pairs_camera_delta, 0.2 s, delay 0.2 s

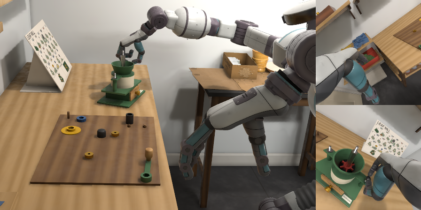R -133 -194 1897, -6 92 38, -99 -10 9, 5, tips 24 39 134, 27 74 136, 9 54 89. L 127 114 747, -5 93 37, 100 3 5, 119, tips 21 13 152, 30 -130 154, 6 -130 154. Base. Camera 665, 5 -93 -37

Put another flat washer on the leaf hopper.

R: position x=-1 y=+15 z=+6 grip=-2 thumb thumb_x=+1 thumb_y=+2 thumb_z=-1 index index_x=+0 index_y=-2 index_z=-1 middle middle_x=+0 middle_y=+0 middle_z=+0 | L: position x=+0 y=+0 z=+0 | base forward=+0 left=+0 turn_left=+0.0
